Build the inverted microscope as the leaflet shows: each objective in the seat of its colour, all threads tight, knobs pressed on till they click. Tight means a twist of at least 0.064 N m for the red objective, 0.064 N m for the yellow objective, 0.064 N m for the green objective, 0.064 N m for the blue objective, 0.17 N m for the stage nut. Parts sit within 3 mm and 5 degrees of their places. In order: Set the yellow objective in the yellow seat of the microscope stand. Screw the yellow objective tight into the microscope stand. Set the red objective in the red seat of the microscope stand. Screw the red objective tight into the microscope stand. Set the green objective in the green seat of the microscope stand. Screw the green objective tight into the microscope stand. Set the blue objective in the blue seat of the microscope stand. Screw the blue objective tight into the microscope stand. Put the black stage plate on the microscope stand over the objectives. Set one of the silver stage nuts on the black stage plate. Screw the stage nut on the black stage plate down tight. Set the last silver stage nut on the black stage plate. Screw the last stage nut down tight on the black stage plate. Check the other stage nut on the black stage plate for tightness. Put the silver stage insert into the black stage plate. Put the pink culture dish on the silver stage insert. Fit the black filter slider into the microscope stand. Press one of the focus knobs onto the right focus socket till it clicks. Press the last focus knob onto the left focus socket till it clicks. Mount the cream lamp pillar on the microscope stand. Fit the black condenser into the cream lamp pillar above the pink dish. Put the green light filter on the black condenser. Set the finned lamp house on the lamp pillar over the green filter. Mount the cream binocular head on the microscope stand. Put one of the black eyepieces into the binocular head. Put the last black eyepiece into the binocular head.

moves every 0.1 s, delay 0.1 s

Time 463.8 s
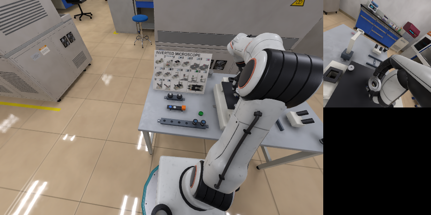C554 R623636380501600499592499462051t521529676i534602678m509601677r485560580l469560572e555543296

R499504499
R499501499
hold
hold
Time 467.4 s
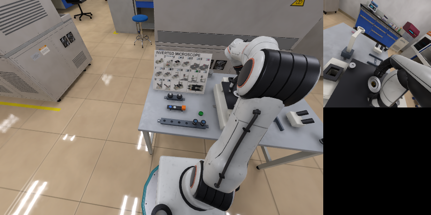C554 R623640380501600499592498462071t521518676i534611678m509611678r486558591l469557583e556543297

Rt500501501r500500503
R499495499r500500503l501499501
R499486499t501502500
R500479499t500503500l500499501
R500478499
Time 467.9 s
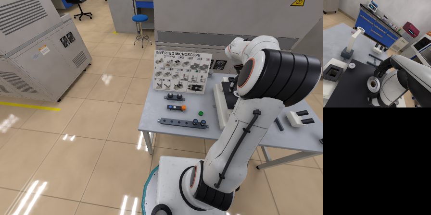C554 R623636380501600499592498462069t521520677i534611678m509611678r486557594l470556584e555542296

R500484499
R500492499
R500498499
hold
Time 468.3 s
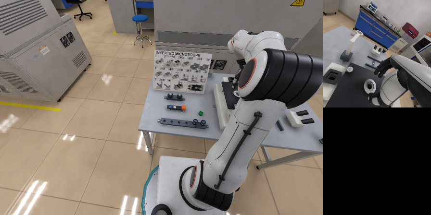C554 R623631380501600499592498462067t521522677i534611678m509611678r486557594l469555584e555542295

hold
B500498500
B501491499
B502480499
B503469498
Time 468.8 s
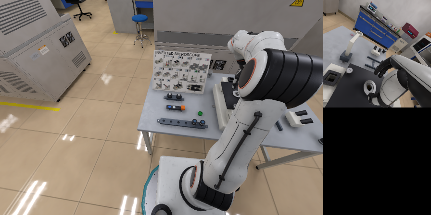C554 R624631380502600499592498461067t521522677i534611678m509611678r486557594l469555584e556542295

B504460497
B505451496
B506444496
B506439496
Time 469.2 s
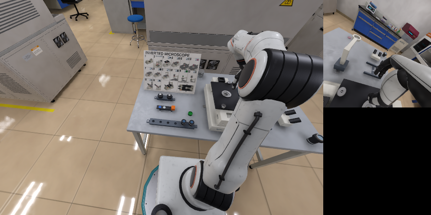C553 R629628382502600499592498462067t521522677i534611678m509611678r486557594l469555584e558539297

B506436495
B507433495
B507433495
B506436496
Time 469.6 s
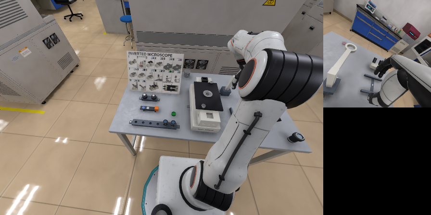C554 R626627379501600499592498462067t521522677i534611678m509611678r486557594l469555584e555538294

B506440496
B506445496
B505453496
B504462497
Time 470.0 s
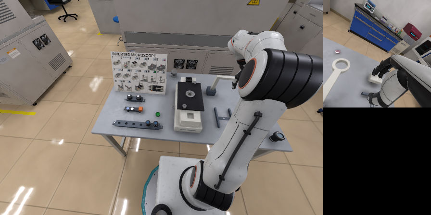C554 R627627379501600499592498461067t521522677i534611678m509611678r486557594l469555584e556538294

B503471498
B502482499
B500493499
hold
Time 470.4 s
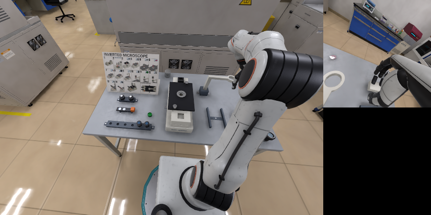C553 R618628378501600499592499461067t521522677i534611678m509611678r486557594l469555584e549539293

hold
hold
hold
R503494502t500505500i500494500m500495500
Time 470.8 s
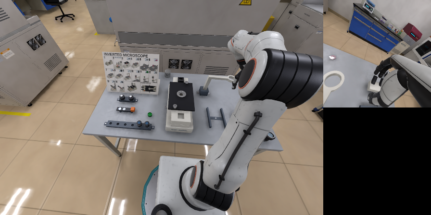C553 R625629381501600499592498461067t521522677i534611678m509611678r486557594l469555584e556540297

R507489508500499500500
R516488518500495500500t500501500i500499500m500499500
R525491527500489500500t500505499i499497499m500498499r500500499l501500499
R531492534500480500500t500502500i500499500m500499500r500499500l501500500
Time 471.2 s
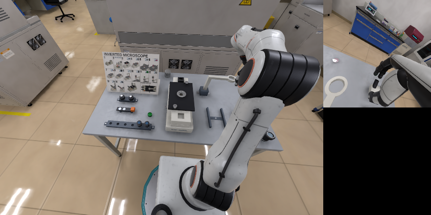C553 R632625388501600498595498468059t521526677i534606678m509607678r486557594l470555584e559543301

R535491539501472499500t500502500i500499500
R535493539502469499500
R532500536502468499500
R532511536503467499500r500501500
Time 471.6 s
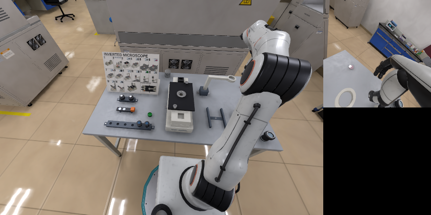C553 R646623405501600497599499512056t521528677i534605678m509606678r486557594l470555584e566548306

R531522534504468499500
R530534533504468499500
R528541531504470499500
R527546529504473499500
